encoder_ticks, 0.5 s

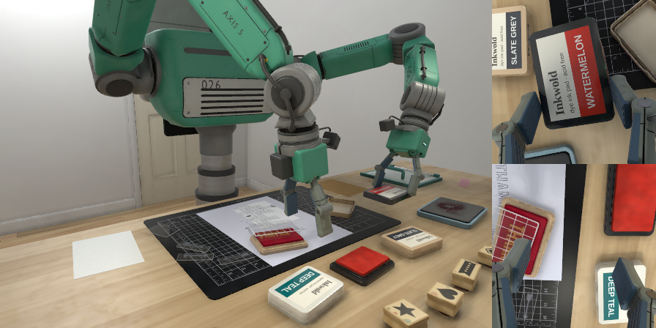R joints 127 4 27 97 -25 -33 -48, 516 -110 827, 1 18 -98, 99 -13 -1, 77. L joints 114 42 48 109 -61 -36 -44, 496 182 826, 7 -48 -88, -100 -6 -5, 66. Torso joints 232. Base. Camera 869 -476 1042, -80 55 -23, 56 83 0
3498,2095,2350,3154,1763,1670,1497,77,3341,2530,2592,3283,1356,1644,1552,66,232,0,0,2048

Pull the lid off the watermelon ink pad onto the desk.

3578,2022,2304,3263,1787,1712,1612,77,3406,2727,2506,3388,1283,1612,1476,51,231,0,0,2048
